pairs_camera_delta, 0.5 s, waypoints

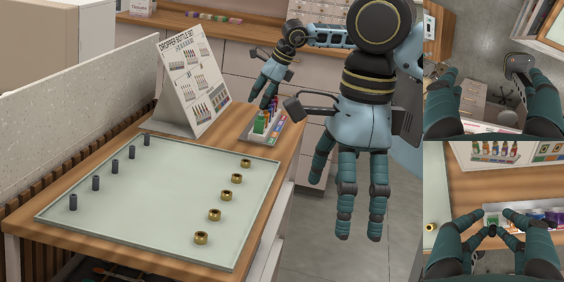R 140 -123 1586, -41 79 45, 34 -32 88, 28, tips 18 -22 131, 19 22 131, -19 11 132, -19 -15 133. L 160 72 658, -10 92 37, -6 -38 92, 112, tips 19 66 131, 19 -66 131, -19 -66 131, -19 66 131. Base. Camera 1459, 10 -92 -38

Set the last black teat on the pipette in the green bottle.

R: position x=-2 y=+14 z=+6 thumb thumb_x=+0 thumb_y=+0 thumb_z=+0 index index_x=+0 index_y=+0 index_z=+0 middle middle_x=+0 middle_y=-17 middle_z=-8 ring ring_x=+0 ring_y=+7 ring_z=-2 | L: position x=+0 y=+0 z=+0 rotation rx=+0.1 ry=+0.0 rz=+0.0 | base forward=+0 left=+0 turn_left=+0.0
